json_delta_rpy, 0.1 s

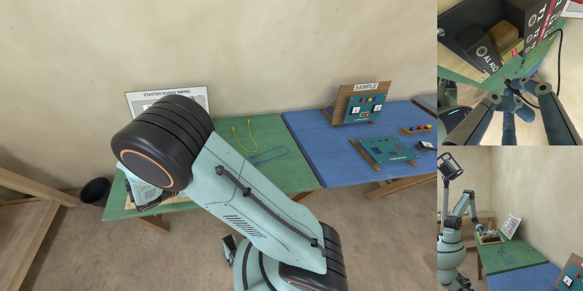R 323 155 105, 26 -77 -59, 28 -52 80, 17, tips 0 28 102, 11 4 144, -10 2 143. Base. Head -20 53. Camera 42 184 718, 56 -20 -80, -34 -94 0

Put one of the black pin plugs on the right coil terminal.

{"arm": {"position": {"x": 0.0, "y": -1.5, "z": -6.0}, "rotation": {"roll": -0.8, "pitch": -0.4, "yaw": -0.1}, "grip": 0.01}}
